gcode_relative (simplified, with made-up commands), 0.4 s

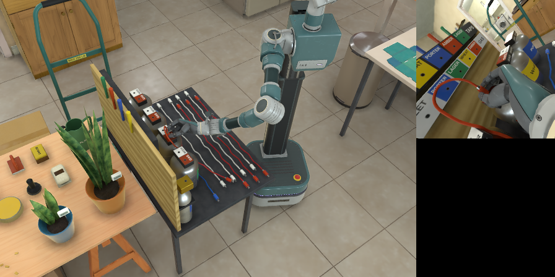R 296 -645 922, 57 -82 -8, -82 -57 0, 11, tips 17 34 124, 22 60 125, 6 60 125, -10 43 56, -22 42 51. Base. Camera 1501 -564 2334, -64 5 -77, 7 100 1

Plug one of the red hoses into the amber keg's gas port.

G91 G1 X0.1 Y1.3 Z-8.8 A-2.7 B3.5 C-0.3 S0.0
M100 (thumb) 0.4 10.7 -6.2
M100 (index) -0.7 -6.7 -3.3
M100 (middle) 0.0 -5.9 -2.6
